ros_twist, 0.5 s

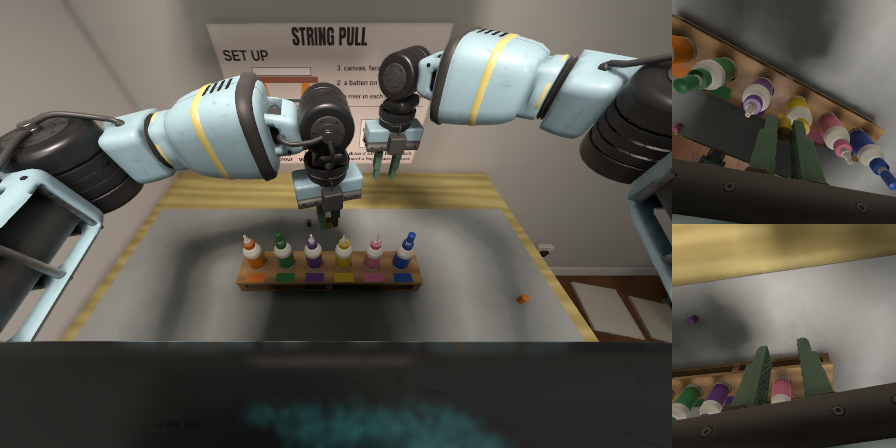R 570 -116 1068, -1 1 -100, 10 -100 -1, 28. L 422 15 1060, 1 1 -100, 26 -97 0, 14. Base. Head 0 50. Camera 127 0 1408, 64 0 -77, 0 -100 0

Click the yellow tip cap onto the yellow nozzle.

right_twist: {linear: {x: 0.000, y: 0.000, z: 0.000}, angular: {x: 0.00, y: 0.00, z: 0.00}}
right_gripper: {position: 0.028}
left_twist: {linear: {x: -0.030, y: -0.057, z: 0.011}, angular: {x: 0.00, y: 0.00, z: 0.00}}
left_gripper: {position: 0.000}
cmd_vel: {linear: {x: 0.000, y: 0.000}, angular: {z: 0.000}}
head: {pan: 0.00, tilt: 0.00}
